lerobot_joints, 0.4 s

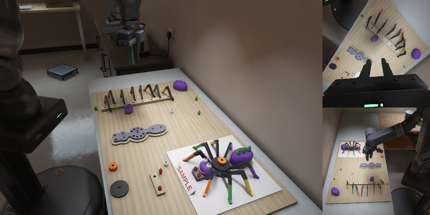R joints -35 24 91 0 63 48, 464 203 1075, 3 2 -100, 23 97 3, 30. Torso joints 503. Base. Camera 708 -548 1399, -14 81 -57, 98 19 2
{"j1.pos": -35.0, "j2.pos": 24.4, "j3.pos": 90.6, "j4.pos": 0.0, "j5.pos": 62.7, "j6.pos": 48.4, "grip.pos": 28, "t1.pos": 503.2, "forward.pos": 0.0, "left.pos": 0.0, "turn_left.pos": 0.0}

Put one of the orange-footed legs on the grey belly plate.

{"j1.pos": -42.7, "j2.pos": 32.6, "j3.pos": 77.9, "j4.pos": 1.8, "j5.pos": 68.6, "j6.pos": 71.7, "grip.pos": 19, "t1.pos": 503.2, "forward.pos": -0.2, "left.pos": 0.1, "turn_left.pos": 0.0}
